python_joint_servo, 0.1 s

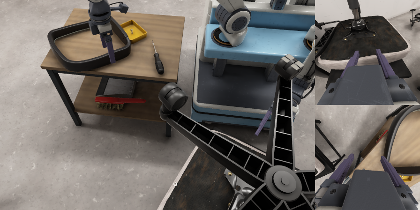R joints 65 31 80 0 69 -8, 483 -626 671, 0 0 -100, -84 -55 0, 80. L joints -29 48 145 0 -78 0, 679 -39 526, 79 -45 -42, -49 -87 0, 50. Torso joints 324. Camera 1137 -346 1288, -58 -9 -81, -14 99 -1
right.servo_j([1.137, 0.545, 1.394, -0.004, 1.201, -0.144])
right.gripper.move(0.080)
left.servo_j([-0.510, 0.831, 2.536, -0.002, -1.368, -0.002])
left.gripper.move(0.050)
torso.move(0.324)

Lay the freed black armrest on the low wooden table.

right.servo_j([1.115, 0.525, 1.418, -0.001, 1.200, -0.125])
